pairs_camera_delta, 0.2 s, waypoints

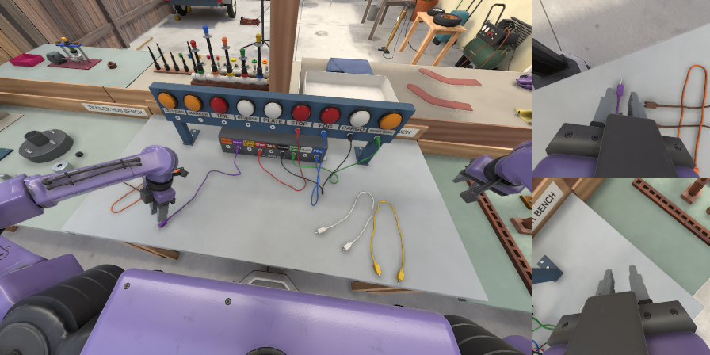R 591 14 523, 37 20 91, 68 61 -41, 29. L -358 120 592, -32 80 50, -76 -54 37, 29. Base. Head 7 56. Camera 625, 0 -56 -83

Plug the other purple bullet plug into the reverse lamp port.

R: position x=+0 y=+0 z=+0 | L: position x=+0 y=+3 z=+2 rotation rx=+0.1 ry=+2.0 rz=+3.0 | base forward=+0 left=+0 turn_left=+0.0
